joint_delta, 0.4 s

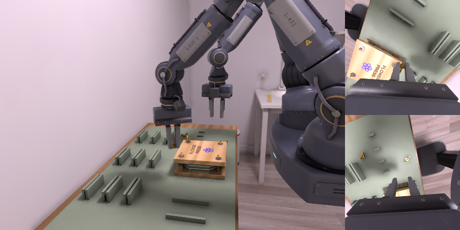R joints -37 25 -32 122 -10 38 -63, 368 -170 974, 1 1 -100, -98 20 -1, 29. L joints -39 48 -33 96 7 46 -56, 482 93 950, 0 0 -100, 91 43 0, 12. Torso joints 573. Base. Camera 299 776 1252, 25 -93 -28, -97 -24 -5

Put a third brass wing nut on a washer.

R589587490575544322566500 L414526447509568509747488 B500500500
